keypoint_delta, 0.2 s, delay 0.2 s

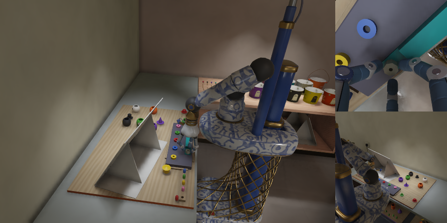R 147 722 966, 0 100 -1, 99 0 13, 30, tips 0 -23 146, 21 10 146, -19 14 147. Base. Camera 787, 3 47 88, 100 -6 0

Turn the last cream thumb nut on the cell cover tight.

R499502499521501474481501530t500501500i498501500m500498500 B500500500
